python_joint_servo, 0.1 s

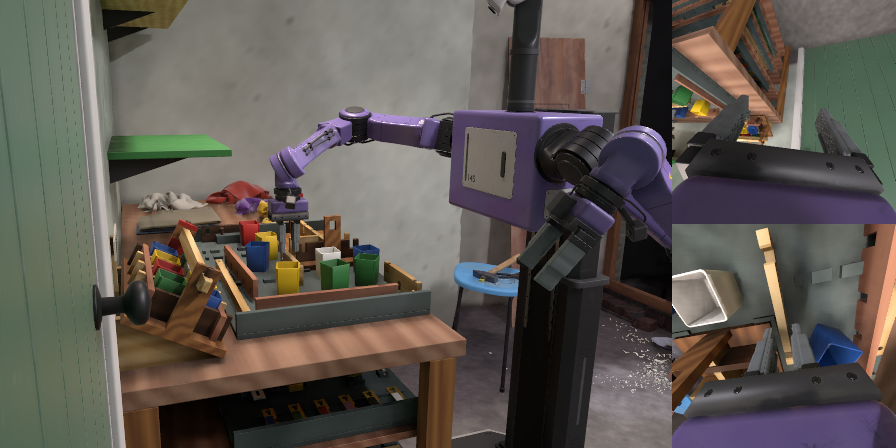R joints 100 48 67 92 -57 -89 159, 541 -245 82, 0 0 -100, 100 -1 0, 24. L joints 145 138 67 134 -53 -120 20, 340 446 210, 52 -24 -82, 42 91 0, 94. Torso joints 733. Base. Camera 920 1124 470, -34 -91 -23, -94 35 1
right.servo_j([1.752, 0.832, 1.170, 1.614, -0.996, -1.550, 2.773])
right.gripper.move(0.024)
left.servo_j([2.535, 2.414, 1.163, 2.346, -0.921, -2.086, 0.347])
left.gripper.move(0.094)
torso.move(0.733)
base.move(0.000, 0.000, 0.000)

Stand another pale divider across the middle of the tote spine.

right.servo_j([1.729, 0.829, 1.165, 1.608, -1.020, -1.522, 2.763])
left.servo_j([2.533, 2.404, 1.170, 2.344, -0.911, -2.087, 0.355])
torso.move(0.730)
